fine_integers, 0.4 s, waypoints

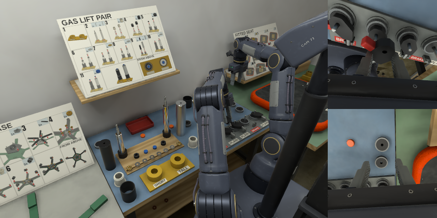R 466 -474 928, 0 0 -100, -12 -99 0, 48. L 324 -215 864, -37 -3 -93, 10 -100 -1, 35. Base. Camera -136 539 1507, 65 -51 -56, -63 -77 -4
46643,-47405,92762,-31355,1940,-24,4801,32410,-21488,86427,30705,1519,-5878,3469,0,0,0

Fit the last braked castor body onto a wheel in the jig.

46642,-47412,92754,-31352,1938,-20,4801,29926,-33486,85678,28260,7899,-6799,2595,10,9,1
